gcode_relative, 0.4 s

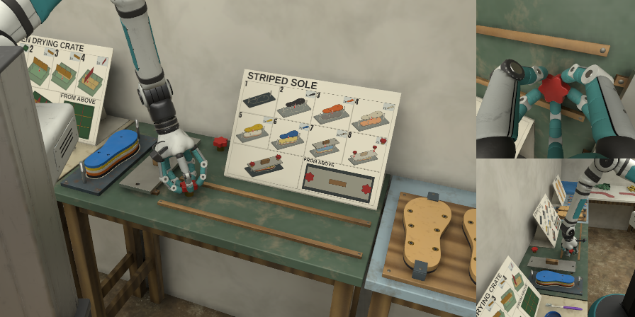R 428 -279 37, -23 -29 -93, 91 27 -31, 39, tips 0 -31 146, 25 -7 147, 15 21 146, -16 21 146, -29 -9 147. Base. Camera -644 -378 767, 85 -3 -52, -2 -100 1

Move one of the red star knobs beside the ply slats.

G91 G1 X-1.1 Y0.1 Z-4.7 A0.0 B0.0 C0.0 S35.2
M100 (thumb) 0.0 -6.5 2.0
M100 (index) 13.9 -4.2 6.4
M100 (middle) 5.6 7.9 3.8
M100 (ring) -5.8 8.7 4.5
M100 (little) -13.2 -2.9 5.5
